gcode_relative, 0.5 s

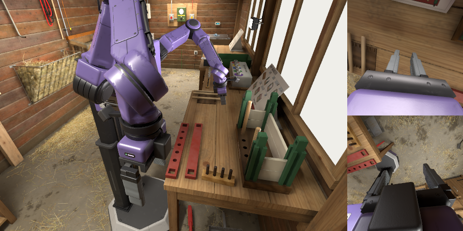R 366 -459 328, 0 0 -100, 0 -100 0, 94. L 446 366 115, 18 28 -94, 20 -95 -24, 32. Base. Camera 505 -679 638, -30 80 -53, 94 34 -2

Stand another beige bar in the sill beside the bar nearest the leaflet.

T2 G91 G1 X-48.8 Y110.9 Z-17.6 A-11.8 B24.2 C-1.0 S31.5
